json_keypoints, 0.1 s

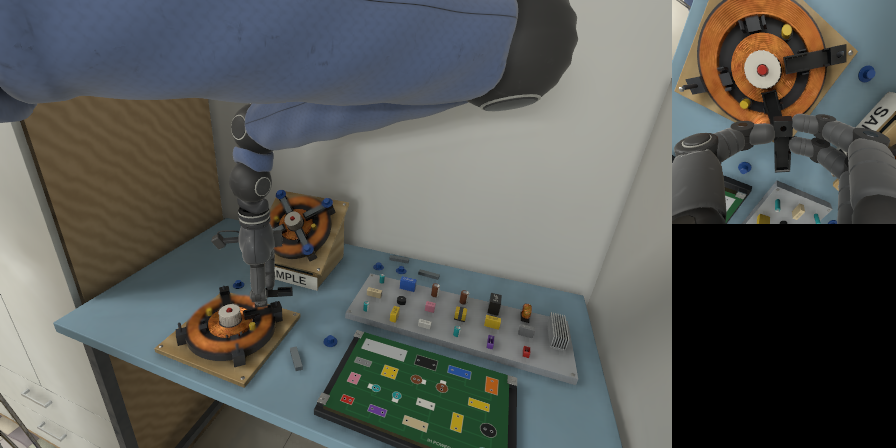R 580 -198 83, 6 4 -100, 77 63 7, 17, tips 0 -22 158, 15 18 160, -15 17 160. Base. Camera 87 -697 583, 76 48 -44, 54 -84 1
{"arm": {"points": [572.3, -202.7, 202.9, 565.7, -210.0, 81.9, 593.9, -186.8, 84.6], "thumb": [0.0, -21.5, 158.1], "index": [15.2, 17.9, 160.3], "middle": [-15.2, 17.3, 160.2]}, "base": [0.0, 0.0, 0.000]}

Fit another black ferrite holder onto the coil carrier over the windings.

{"arm": {"points": [525.6, -173.6, 207.5, 525.0, -176.2, 87.1, 540.9, -161.2, 88.7], "thumb": [0.0, -16.5, 155.9], "index": [15.2, 11.9, 158.3], "middle": [-15.2, 12.3, 158.2]}}
